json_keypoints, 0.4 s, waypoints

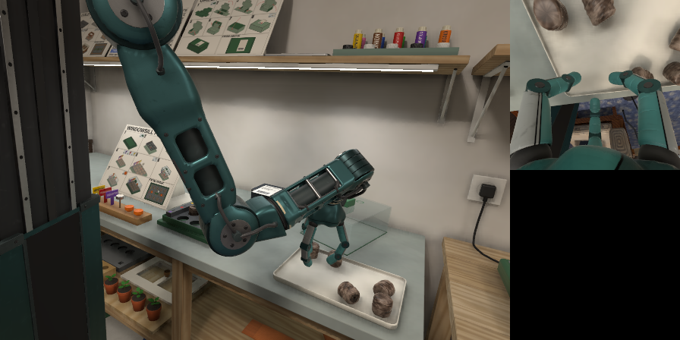R 388 245 70, -3 0 -100, 42 -91 -1, 50, tips 0 -33 152, 29 17 152, -29 16 152. Base. Camera 289 -395 421, -9 97 -24, 99 11 7
{"arm": {"points": [391.0, 245.1, 190.4, 372.9, 276.9, 70.9, 402.5, 213.7, 70.0], "thumb": [0.0, -33.4, 152.5], "index": [28.7, 16.6, 152.0], "middle": [-28.6, 16.5, 152.4]}, "base": [0.0, 0.0, 0.000]}

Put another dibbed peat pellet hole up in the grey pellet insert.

{"arm": {"points": [453.0, 200.2, 180.4, 438.7, 231.9, 60.4, 465.9, 167.7, 60.4], "thumb": [0.0, -33.8, 152.5], "index": [29.0, 16.4, 152.0], "middle": [-28.4, 16.2, 152.3]}}
